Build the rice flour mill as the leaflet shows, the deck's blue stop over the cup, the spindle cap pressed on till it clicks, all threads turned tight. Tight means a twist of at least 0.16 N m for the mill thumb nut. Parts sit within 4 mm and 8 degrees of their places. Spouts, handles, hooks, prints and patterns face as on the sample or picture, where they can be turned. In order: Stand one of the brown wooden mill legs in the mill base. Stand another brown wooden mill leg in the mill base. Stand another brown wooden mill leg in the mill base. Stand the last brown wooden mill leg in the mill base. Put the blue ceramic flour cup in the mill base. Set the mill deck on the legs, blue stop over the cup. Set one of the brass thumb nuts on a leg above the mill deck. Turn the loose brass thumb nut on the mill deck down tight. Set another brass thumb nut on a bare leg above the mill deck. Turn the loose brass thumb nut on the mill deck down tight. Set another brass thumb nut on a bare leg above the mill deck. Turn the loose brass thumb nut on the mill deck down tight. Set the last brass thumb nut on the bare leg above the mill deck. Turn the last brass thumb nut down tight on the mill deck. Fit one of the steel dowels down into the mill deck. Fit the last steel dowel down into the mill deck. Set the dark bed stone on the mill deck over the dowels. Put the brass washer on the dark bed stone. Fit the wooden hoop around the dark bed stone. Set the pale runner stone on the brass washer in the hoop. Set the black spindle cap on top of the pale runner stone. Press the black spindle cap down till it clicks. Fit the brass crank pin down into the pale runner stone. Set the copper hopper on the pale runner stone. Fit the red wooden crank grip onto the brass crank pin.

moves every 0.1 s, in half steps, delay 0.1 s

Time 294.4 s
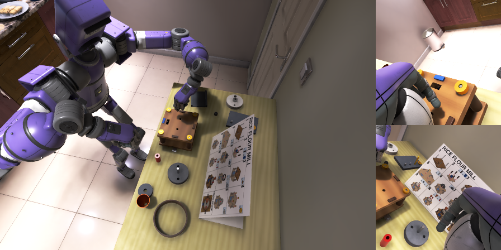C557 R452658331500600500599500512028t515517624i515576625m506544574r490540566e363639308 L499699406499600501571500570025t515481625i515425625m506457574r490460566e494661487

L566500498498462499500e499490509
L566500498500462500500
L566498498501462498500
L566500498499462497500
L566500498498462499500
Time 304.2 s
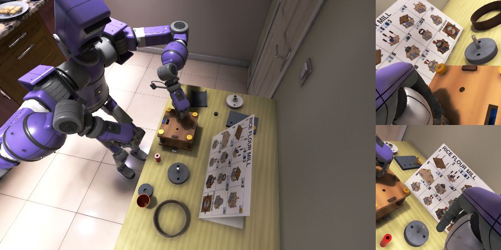C557 R452658331500600500599500512028t515517624i515576625m506544574r490540566e363639308 L495702393503600496442505581000t515463624i516444625m506455564r490458556e494654490

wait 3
Lt501494498i501507498
Lt500501500i500501500
Li500499500
Lt500501500i500499500
Lt500502500i500498500
Lt500503500i499497500
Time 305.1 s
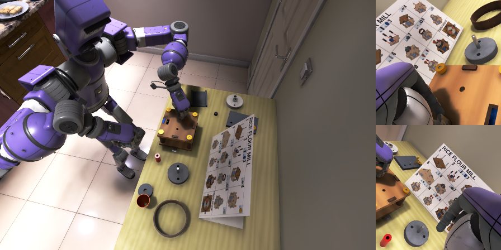C557 R452658331500600500599500512028t515517624i515576625m506544574r490540566e363639308 L495703393503600496442505581001t515464624i516442626m506455564r490458556e494654490

Lt500503500i499496500
Lm500500502r500501502
Lm500502504r500501505
Lt500501500m500501503r500501505
Lm500502505r500501506
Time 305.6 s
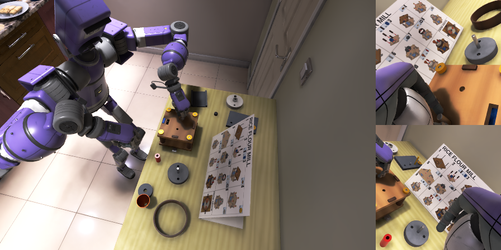C557 R452658331500600500599500512028t515517624i515576625m506544574r490540566e363639308 L496703393503600496442505581006t515468624i515438626m507456566r490459559e494654490

Lm500502504r500501505
Lm500501504
hold
Lm500499502
L500496500
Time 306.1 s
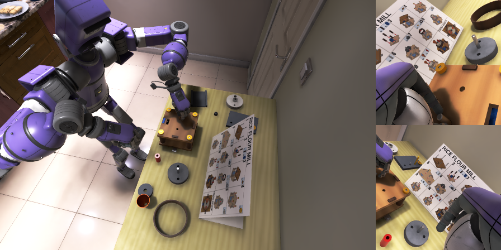C557 R452658331500600500599500512028t515517624i515576625m506544574r490540566e363639308 L496703393503600496442505581006t515468624i515437626m507458571r490460566e494654490

L498488499503500502500m500499502
L497482501505500503500
L498480499505500503500
L498484499503500502500
hold
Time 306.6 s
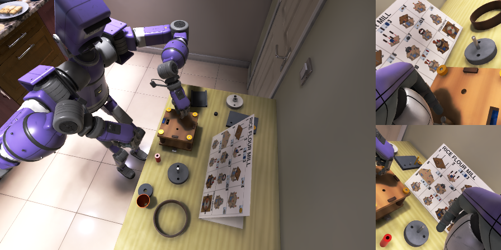C557 R452658331500600500599500512028t515517624i515576625m506544574r490540566e363639308 L495699393501600500442501581006t515468624i515437626m507457574r490460566e494652489

hold
hold
Lt500496501i501507500
hold
Lt500495500i501507500
Lt500494499i501507499
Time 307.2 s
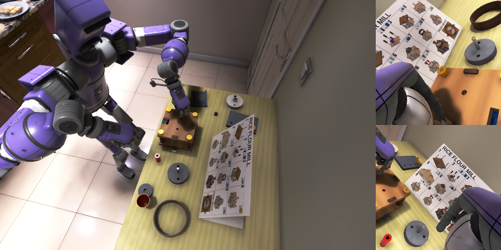C557 R452658331500600500599500512028t515517624i515576625m506544574r490540566e363639308 L495698393501600500442501581000t515465625i516443626m507457574r490460566e494652489

Lt500494499
Lt500495500
Lt500496500
Lt500498499i500503499
Lt501496498i501506498m500500498r500500498
Lm500500497r500500497
Lm500500497r500500497
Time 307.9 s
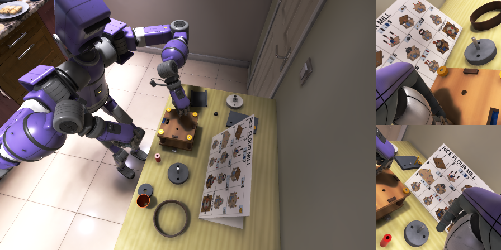C557 R452658331500600500599500512028t515517624i515576625m506544574r490540566e363639308 L495699393501600500442501581000t515460624i517449625m507457572r490460564e494652489

L500502500m500500497r500499498
L502508501502500501500r500499498
L502512501m500499498
L502512501
L500516500
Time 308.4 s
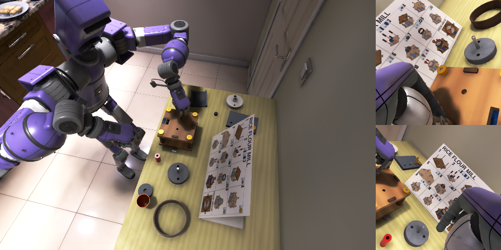C557 R452658331500600500599500512028t515517624i515576625m506544574r490540566e363639308 L495699393501600500442501581000t515460624i517449625m507456568r490459561e494652488

L501520503t500496499
L501524503t501491497i502508497
L499526504502500504500t501489497i502509497
L498530506t501488496i501510496r500500499
L498530506503500502500t501488496i501511496m500500499
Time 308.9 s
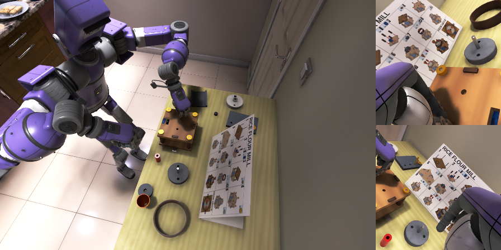C557 R452658331500600500599500512028t515517624i515576625m506544574r490540566e363639308 L495701393500600499442501582000t515460624i518450625m507456568r490459561e494653489

L498530506t501487496r500499498
L498530506t502486495i502512495m500500498
L497534505t501491497i501507497m500500499
L498540506i501506498m500500501r500500501
L497542508r500501502e500510500
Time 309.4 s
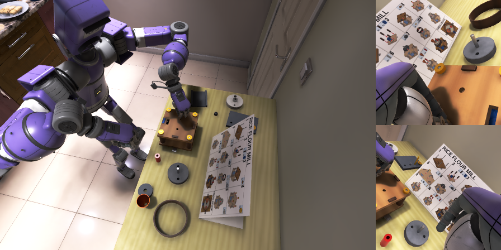C557 R452658331500600500599500512028t515517624i515576625m506544574r490540566e363639308 L496702393501600498442502582000t514462625i517452625m507456566r490458559e494654489

L503502499500500500500m500500502
hold
Lt501489497i501506497
Lt501491498i500503499m500500501r500500501
Lt501487496i501508497
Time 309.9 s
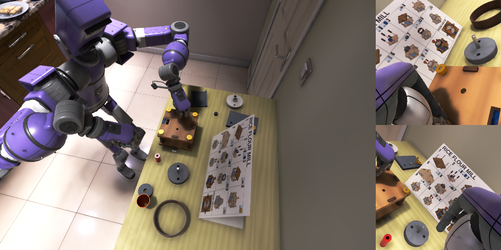C557 R452658331500600500599500512028t515517624i515576625m506544574r490540566e363639308 L496702393501600498442502582000t514461625i517451625m507456569r490459561e494653489

Lt502487496i502510496
L501502498m500500499r500500499
L503490499t502494498i501503499m500500501r500500501
L507476500500498500500t501505499i498491500m500501503r500501503
L521468504497490501500t501512500i498484500m499501505r500501505
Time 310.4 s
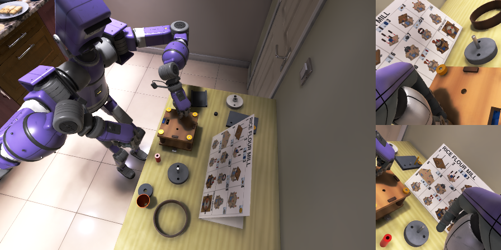C557 R452658331500600500599500512028t515517624i515576625m506544574r490540566e363639308 L497699393501600498442502581000t515461624i517448625m507456570r490459563e494652489

L538472508495480504500t500512500
L560484511492470504500
L573494513491464503500
L579500515491462503500
L581500516489462502500
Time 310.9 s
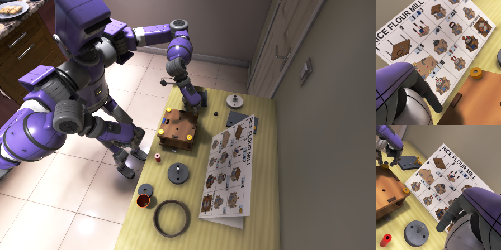C557 R452658331500600500599500512028t515517624i515576625m506544574r490540566e363639308 L512695395499600491422505563012t515472624i516434625m506457574r490460566e494652491

L581500516490462501500
L579500515492462502500
L579502515491462503500
L579502515489462502500e502500489
L579502515489462502500e504498483
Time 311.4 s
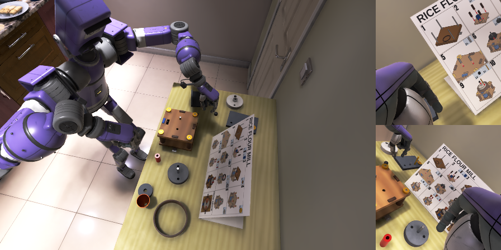C557 R452658331500600500599500512028t515517624i515576625m506544574r490540566e363639308 L531696399500599483407506535012t515473624i516434625m506457574r490460566e494654490

L579500515491462503500
L578508513491462503500
L578514513492462502500
L570530513492462502500
L562544512490462501500
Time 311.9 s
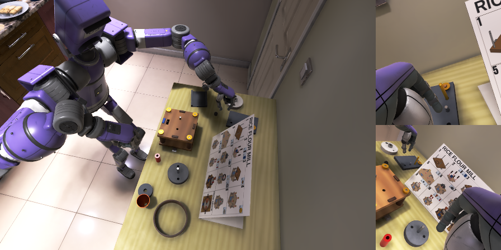C557 R452658331500600500599500512028t515517624i515576625m506544574r490540566e363639308 L554699402505597475400504497012t515473624i516434625m506457574r490460566e495656483

L555554511489462502500
L554554510489464502500
L548550508492468502500e503518463
L538540508494474501500
L527528506496480499500
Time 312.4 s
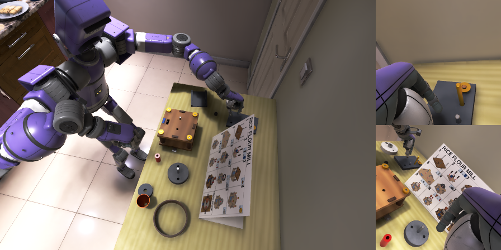C557 R452658331500600500599500512028t515517624i515576625m506544574r490540566e363639308 L568712405511595469406500467012t515473624i516434625m506457574r490460566e496662474

L517518504497488501500
L509510501
L503504499500498500500
hold
hold
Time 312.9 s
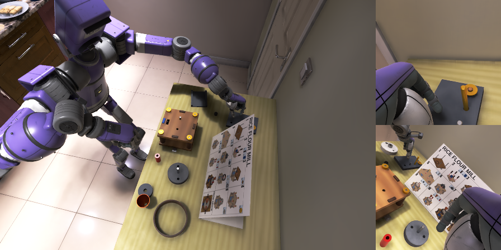C557 R452658331500600500599500512028t515517624i515576625m506544574r490540566e363639308 L570714405513594469408500461012t515473624i516434625m506457574r490460566e496663472

L504506493
L509512487
L511524481498500499500
L512534479
L509538482
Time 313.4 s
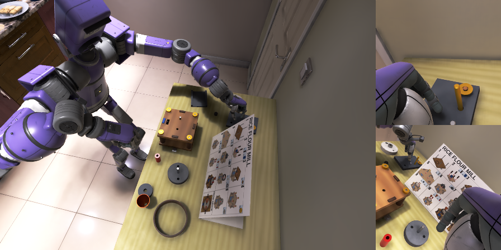C557 R452658331500600500599500512028t515517624i515576625m506544574r490540566e363639308 L572718402513594468408500461012t515473624i516434625m506457574r490460566e496665468

L506536487
L503526492
L501516498
hold
hold
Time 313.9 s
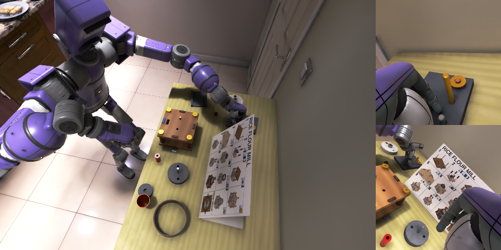C557 R452658331500600500599500512028t515517624i515576625m506544574r490540566e363639308 L573725400513594468408500461012t515473624i516434625m506457574r490460566e495669463

hold
Lt501495500i500504500
hold
Lt500496500i500504500
Lt500496500i500504500
Li500504500
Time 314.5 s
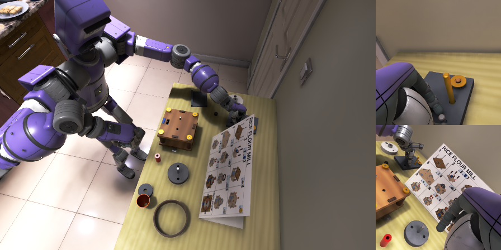C557 R452658331500600500599500512028t515517624i515576625m506544574r490540566e363639308 L573725400513594468408500461004t515467624i516439625m506457574r490460566e495669463

Lt500496500i500505500
Lt499496500i500505500
Lt500496500i501505500
Lt500497499i500503499
Lt501493497i501508496m501500498r500500498
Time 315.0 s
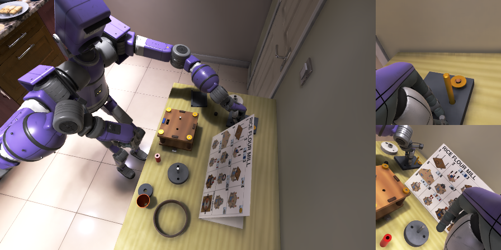C557 R452658331500600500599500512028t515517624i515576625m506544574r490540566e363639308 L573725400513594468408500461000t515464625i516443626m506457574r490460566e495669463

Lt501488496i502512495m501500497r500500497
Lt501488496m500500497r500500497
Lm500500497r500500497
Lm500500497r500500497
Lm500500497r500500497
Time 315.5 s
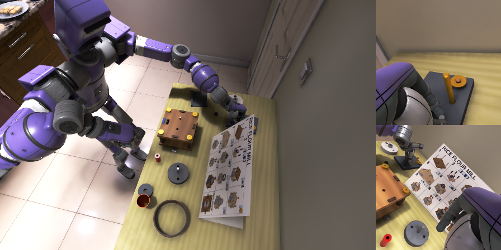C557 R452658331500600500599500512028t515517624i515576625m506544574r490540566e363639308 L573725400513594468408500461000t515463624i516444625m506457569r490460561e495669463

hold
Lt502488496m500500497r500499497
L500494500
L500480500m500500497r500499498
L496462499500502500500
L486446496500508500500m500499498r500499499e506470523
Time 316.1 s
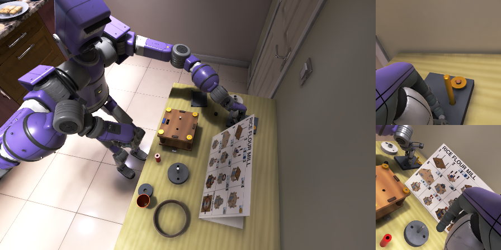C557 R452658331500600500599500512028t515517624i515576625m506544574r490540566e363639308 L573722400513594468408500461000t515463624i516444625m507456565r490459557e495667464

L471432493500514500500e507464536
L452422489500520500500e505464547
L438420488500524500500m500499499r500499499e503466550
L432418483500526500500
L423432482502526501500
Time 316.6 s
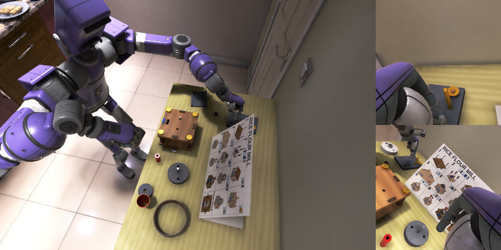C557 R452658331500600500599500512028t515517624i515576625m506544574r490540566e363639308 L562703397509594467403501476000t515463624i516444625m507455563r490457556e496658475

L415448479502524501500
L406468478499524502500
L400486477499526502500e497492527
L399498475501526503500
L397502474501526503500
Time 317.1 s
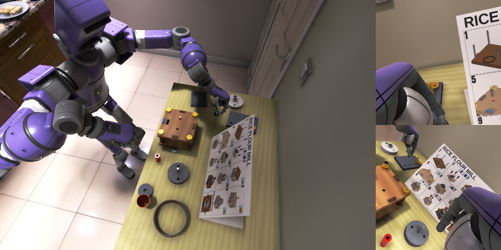C557 R452658331500600500599500512028t515517624i515576625m506544574r490540566e363639308 L538693392501594466400501499000t515463624i516444625m507454563r490457556e496655482

L395502473499524502500
L399502475500524500500
L397502477502526501500e501496496
L399502475501526503500
L406504475499524502500
